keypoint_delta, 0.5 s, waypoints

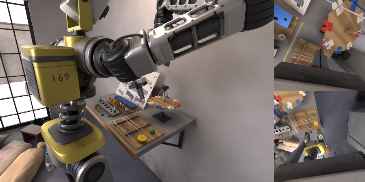R 77 59 548, -14 98 -11, 62 0 -79, 110. L 43 309 780, 35 93 -13, 78 -37 -50, 2. Base. Camera 454, 1 32 95, 100 -3 0

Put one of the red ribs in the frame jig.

R499499500 L529453518507500518537488530 B499500500
